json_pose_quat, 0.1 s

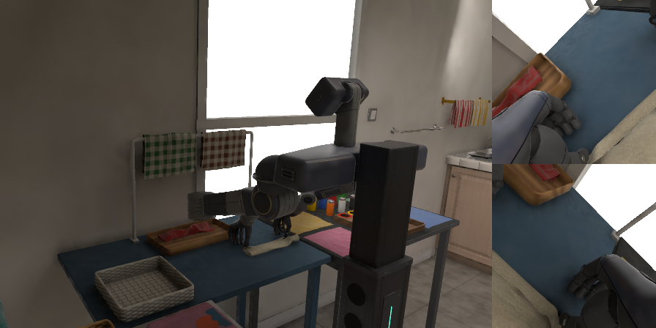R 548 -259 16, 0 0 -100, 98 18 0, 29, tips 15 25 124, 21 69 125, 4 69 125, -13 69 122, -27 71 110. L 550 -41 17, -1 0 -100, -99 17 1, 28, tips 15 -25 124, 21 -68 125, 4 -68 125, -13 -69 121, -27 -71 110. Base. Camera -689 894 706, 78 -59 -22, -59 -80 4
{"right": {"position": [0.548, -0.259, 0.016], "rotation": [0.003, -0.639, -0.769, -0.001], "gripper": 0.029, "thumb": [0.015, 0.025, 0.124], "index": [0.021, 0.069, 0.125], "middle": [0.004, 0.069, 0.125], "ring": [-0.013, 0.069, 0.122], "little": [-0.027, 0.071, 0.110]}, "left": {"position": [0.550, -0.041, 0.017], "rotation": [0.003, 0.644, -0.765, -0.002], "gripper": 0.028, "thumb": [0.015, -0.025, 0.124], "index": [0.021, -0.068, 0.125], "middle": [0.004, -0.068, 0.125], "ring": [-0.013, -0.069, 0.121], "little": [-0.027, -0.071, 0.110]}, "base": [0.000, 0.000, 0.000]}

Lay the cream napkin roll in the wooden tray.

{"right": {"position": [0.560, -0.259, 0.017], "rotation": [-0.012, -0.639, -0.769, -0.009], "gripper": 0.030, "index": [0.021, 0.069, 0.126], "middle": [0.004, 0.070, 0.126], "ring": [-0.013, 0.069, 0.121], "little": [-0.027, 0.071, 0.109]}, "left": {"position": [0.561, -0.041, 0.016], "rotation": [-0.008, 0.644, -0.765, 0.011], "gripper": 0.030, "index": [0.021, -0.070, 0.125], "middle": [0.004, -0.069, 0.125], "ring": [-0.012, -0.070, 0.121], "little": [-0.028, -0.072, 0.109]}}
